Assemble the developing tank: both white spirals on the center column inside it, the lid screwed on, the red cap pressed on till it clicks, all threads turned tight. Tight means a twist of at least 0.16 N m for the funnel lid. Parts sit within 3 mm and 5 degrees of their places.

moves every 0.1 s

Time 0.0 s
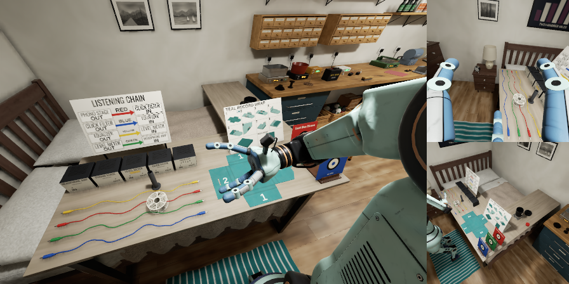C541 R505579309405517475484540590142t500418647i571541647m429541647e546510263

Rt500501500i499500500m501500500
R496504502500501498500t500512500i490494500m510494500
R489509505500502494500
R479516509499504489500t500510499i491495499m509495499
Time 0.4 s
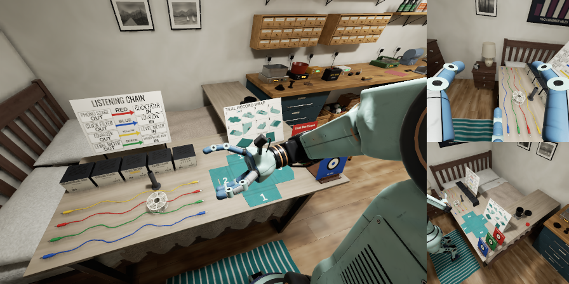C541 R501582310405523477488541590125t500429647i561535647m439535647e545510262

R470524512499506485500t500507499i491495499m509495499
R465529515500507483500t500506500i496498500m504498500
R462532517500509481500t500506500i496497500m504497500
R461532517501511481500t500498501i494496501m506496501
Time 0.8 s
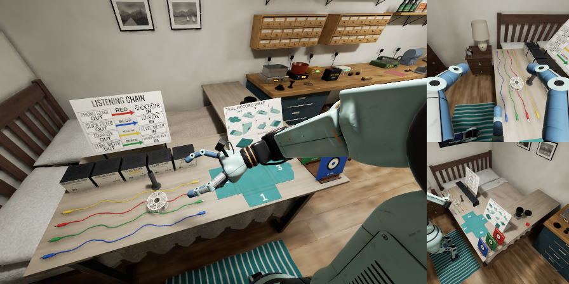C541 R486596317412546486509543590111t500437647i555532647m445532647e545510260

R461532517502512481500t500509502i479488500m521488500
R460532517502512481500t500502500i499500500m501500500
R460532517502513482500t500512500i490495500m510495500
R460533518503514483500t500497498i510506499m490506499
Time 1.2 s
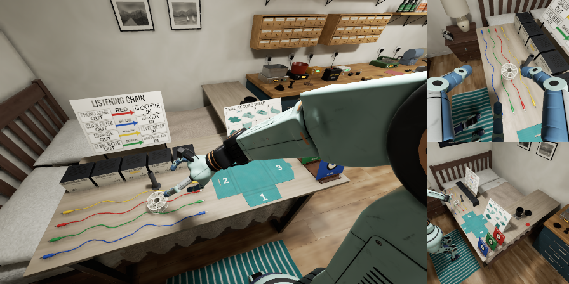C541 R469610325426568502535535587091t500444647i545526647m455526647e544510264

R461533517503514484500t500497499
R462532516504514484500
R463532516504514485500t500498500
R466529515504513487500
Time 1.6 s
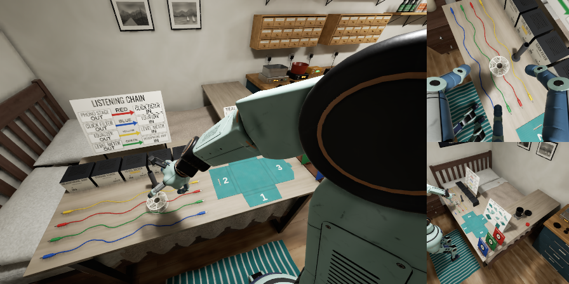C541 R453625332445582518558522579107t500438647i553531646m447531646e534514274

R471525513502511488500
R475522511501509489500
R477523510499508489500
R475531512494509484500
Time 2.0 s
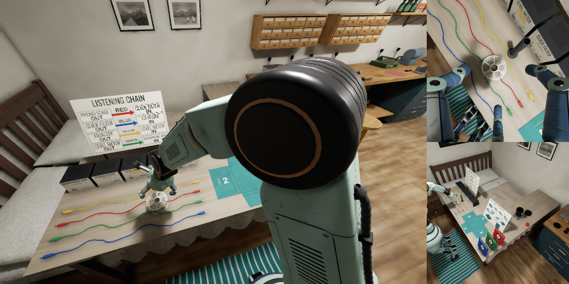C541 R442635337463590522570511570107t500438647i553531646m447531646e519520282

R474538514490510479500
R478540513486509477500
R484538509484507479500
R491532505487505486500
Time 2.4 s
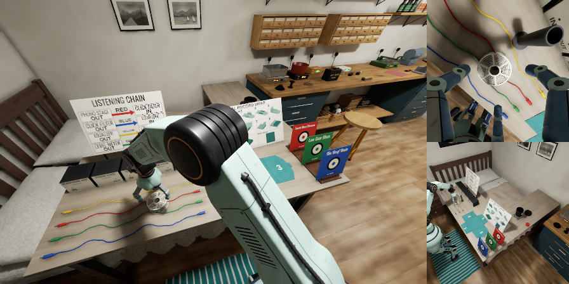C541 R435653341496600504580501560107t500438647i553531646m447531646e498539295

R496522503493503493500
R499511501498501497500
R499504500500500499500
hold
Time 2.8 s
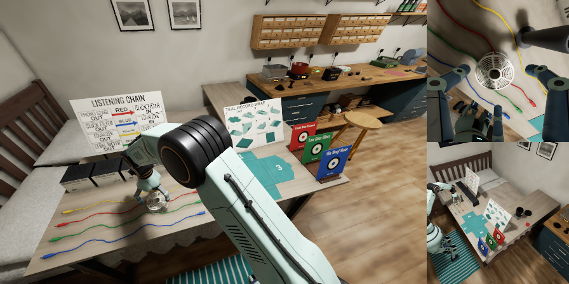C541 R434657341500600500581500559107t500438647i553531646m447531646e493547299

hold
hold
R500500500t500502500i499499500m501499500
R499506498
R498513496
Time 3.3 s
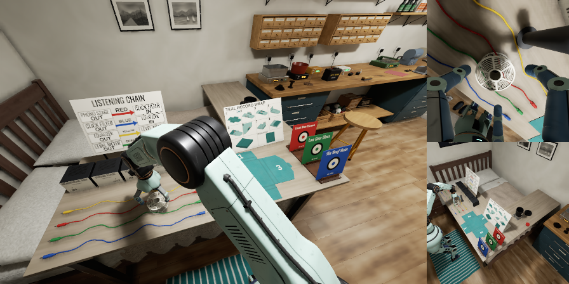C541 R434659341500600500581500559105t500440647i553530646m447530646e492547299

R497518496
R498520497
R499522498
R500523499
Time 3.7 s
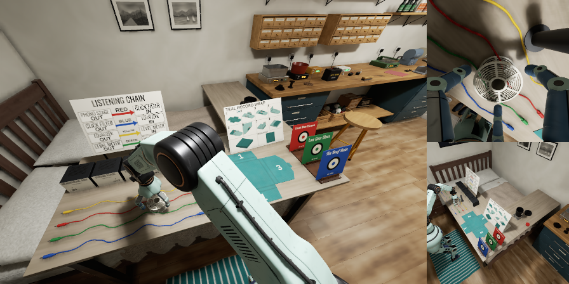C541 R433668340500600500581500559105t500440647i553530646m447530646e490552300

R500521500
R500518500
R500510500
hold
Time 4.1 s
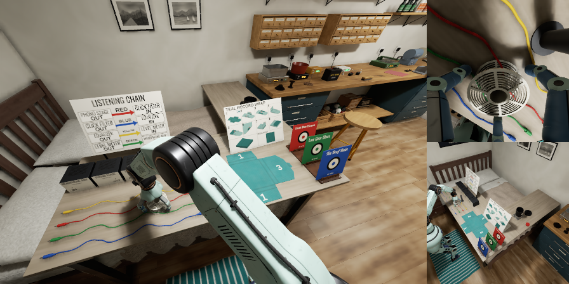C541 R433674340500600500581500559105t500440647i553530646m447530646e488556301

hold
Rt500505500i494497500m506497500
Rt500511500i489494500m511494500
Ri489494500m511494500
Rt500507500i489494500m511494500
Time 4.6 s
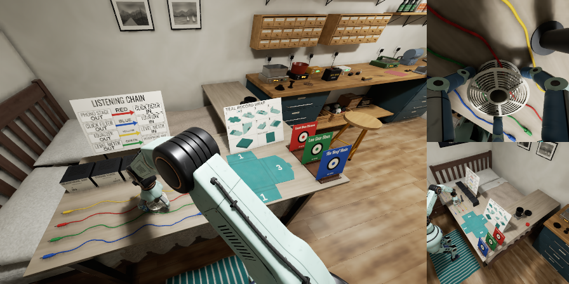C541 R433674340500600500581500559086t500449647i544525646m456526646e488556301

Rt500504500i489494500m511494500
Rt500504500i490494500m510494500
Rt500511500i491495500m509495500
Rt500512500i496497500m504497500
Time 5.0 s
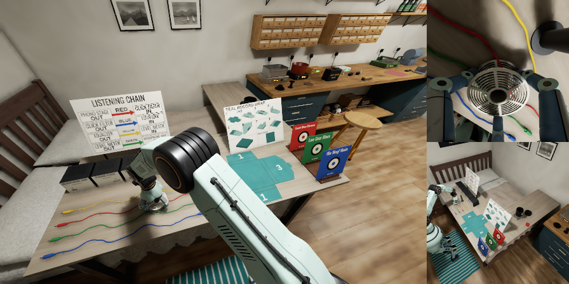C541 R433674340500600500581500559064t500455647i532519646m467519646e488556301

Rt500501500i500499500m501499500
Rt500501499i493495498m507495498
Rt500506498i485491495m514491495
Rt500512497i482490494m517490494
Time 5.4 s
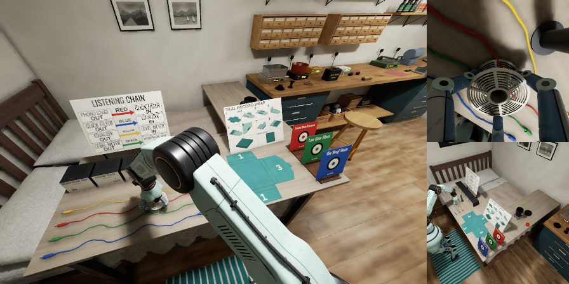C541 R433674340500600500581500559057t500458646i530517645m471517645e488556301

Rt500512498i485493496m514493496
Rt500511498i488495497
Rt500509498
Ri488494497
hold
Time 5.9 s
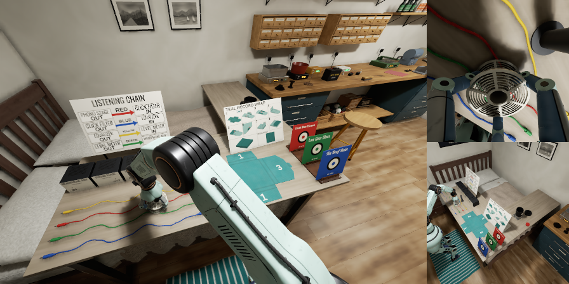C541 R433674340500600500581500559052t500462645i527516644m472516644e488556301

R500499500
R500491500
R500482501500503500500
R499472504500511500500
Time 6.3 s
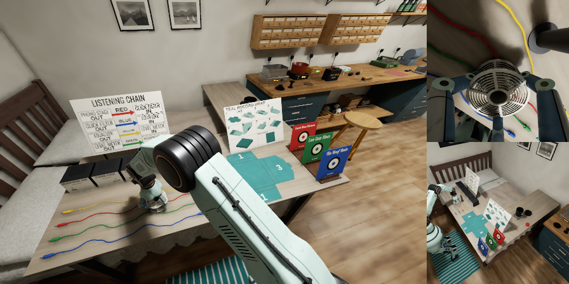C541 R433670340500600500582500558052t500462645i527516644m472516644e489553301

R497466507500520500500
R496466509500527500500
R496468510500530500500
R495469511500530500500
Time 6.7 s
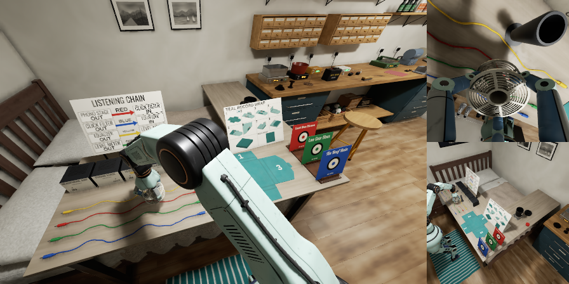C541 R432656343499600500597501524052t500462645i527516644m472516644e492548299

R496471510500529499500
R496472510500528499500
R496474509501526500500
R497479507501521500500
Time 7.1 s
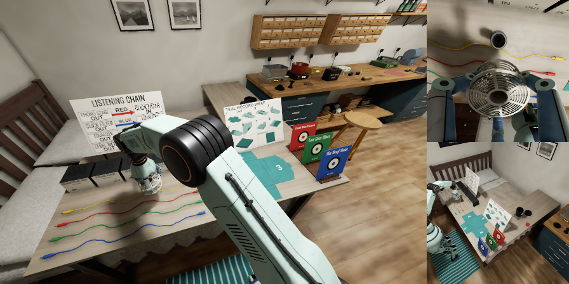C541 R430644347500600500598500483052t500462645i527516644m472516644e494547299

R498486504500514500500
R499494502
R499498501500502500500
hold
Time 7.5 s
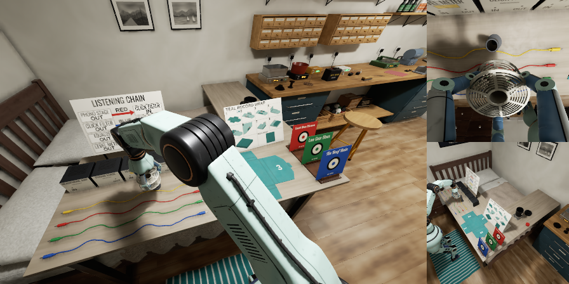C541 R429640349499600500595501470052t500462645i527516644m472516644e494546299

hold
R498500505
R496500510500500499500
R493501517500500498500
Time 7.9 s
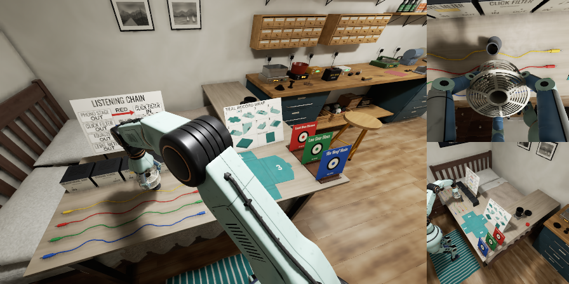C541 R428640351500600500595500470052t500462645i527516644m472516644e493548300

R491501522
R489502525500500499500
R490502525500500499500
R492503520i487495497m513495497
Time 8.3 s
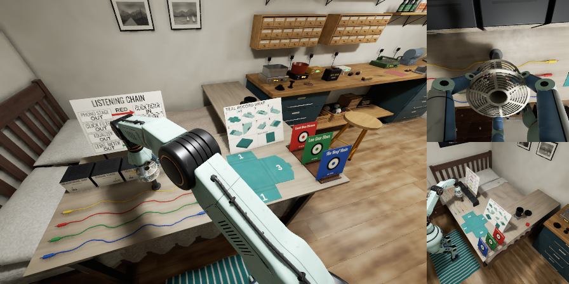C541 R424640361502600500595498470052t500462645i527516644m472516644e488561306

R494503513501500499500
R497503506
R499504502
R500505500
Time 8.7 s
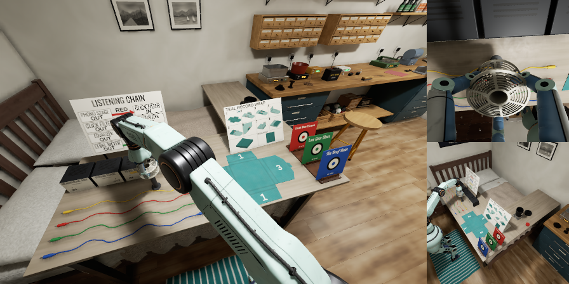C541 R423642364503600500595497470052t500462645i527517644m473517644e486567308

R500506500
R500506500
R500506500
R500504500
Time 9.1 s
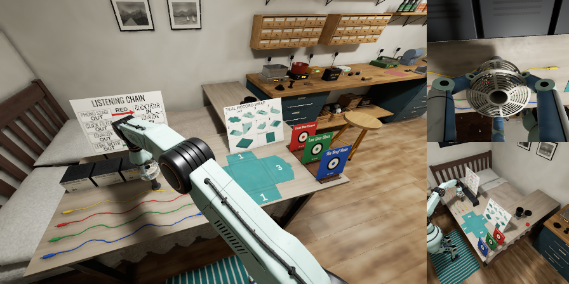C541 R423645364503600500595497470052t500462645i527517644m473517644e486568308

hold
hold
hold
R500509500
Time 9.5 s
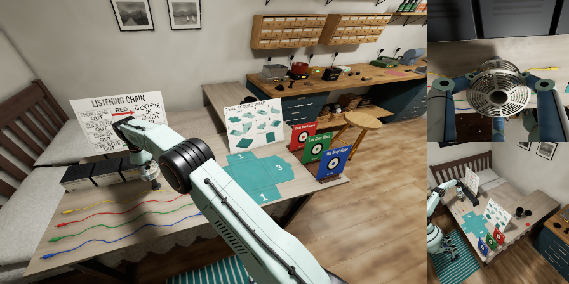C541 R423645364503600500595497470052t500462645i527517644m473517644e486568308

R500520500
R500527500
R500530500
R501532499
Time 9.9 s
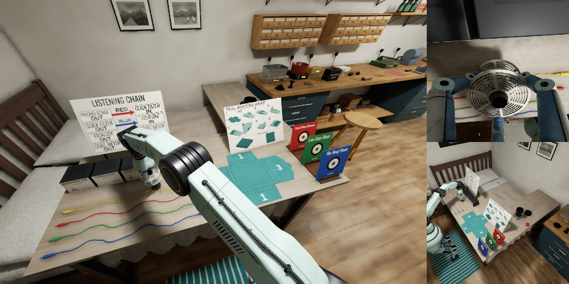C541 R423657364503600500595497470052t500462645i527517644m473517644e485572309

R501531500m512493497
R500528500
R500524500
R500514500
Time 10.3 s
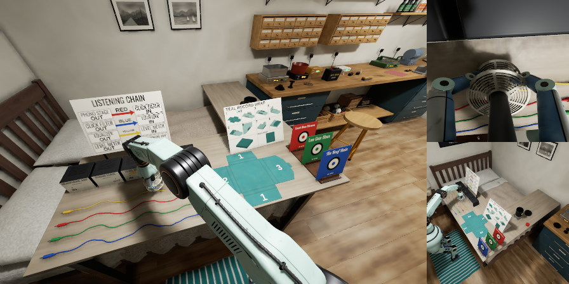C541 R423669364503600500595497470052t500462645i527517644m473517644e483578310

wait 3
Rt500504500i494497499m506497499
Rt500499500i499500500m501500500
Rt500498500i502501500m498501500
Rt500496500i503502500m497501500
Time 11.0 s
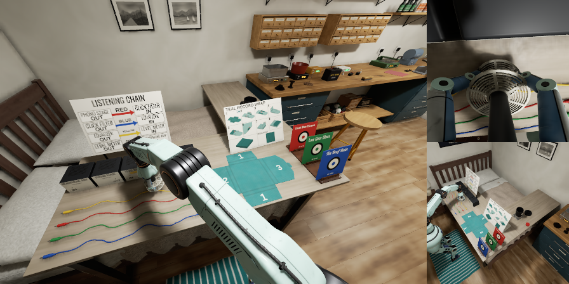C541 R423669364503600500595497470056t500460645i529518645m470518645e483578310

Rt500490501i512506501m489506501
Rt500475501i526514501m475514501
Rt500477501i523512501
Rt500488500i513507500m487507500
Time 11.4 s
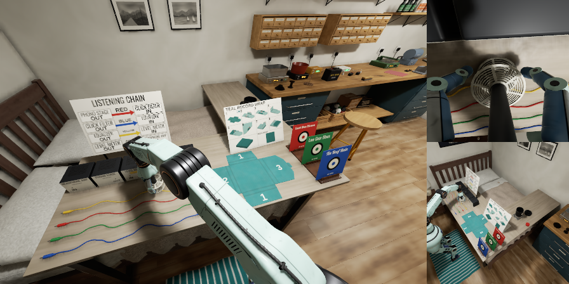C541 R423669364503600500595497470102t500439646i550529647m450529647e483578310

Rt500501500
hold
R500496500
R500489500
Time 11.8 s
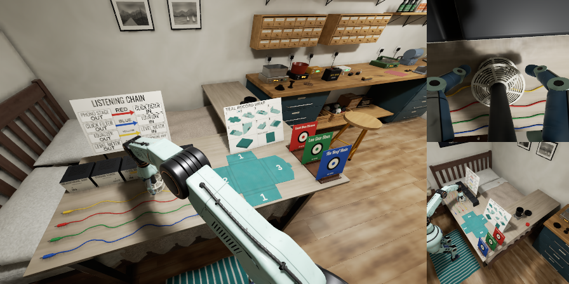C541 R423668364503600500595497470106t500439646i553531646m447531646e483578310

R500482500
R500476500
R500473500
R500473500
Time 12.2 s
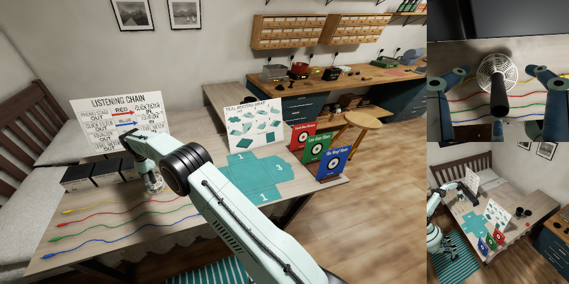C541 R423657364503600501595497470106t500439646i553531646m447531646e484573309

R499474500499500501500
R500479500499500502500
R500485501500500502500
R500494500
